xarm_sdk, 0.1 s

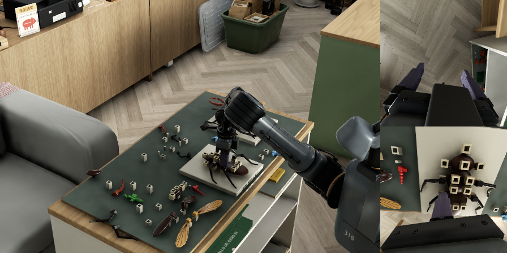R 121 -641 924, 0 0 -100, -78 -63 0, 0. L 462 -39 707, 0 0 -100, 0 -100 0, 94. Base. Camera 1135 633 2110, -47 -70 -54, -84 55 2
right.set_servo_cartesian([120.7, -641.2, 923.9, 179.7, 0.0, -51.0])
right.set_gripper_position(0)
left.set_servo_cartesian([462.4, -39.2, 707.1, 179.9, 0.0, 0.0])
left.set_gripper_position(850)
base.move(0.0, 0.0, 0.0)

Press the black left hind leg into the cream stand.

right.set_servo_cartesian([120.4, -639.7, 913.4, 179.7, -0.1, -51.0])
left.set_servo_cartesian([461.5, -36.6, 706.9, 180.0, 0.0, 0.0])
base.move(0.0, -0.2, 0.0)
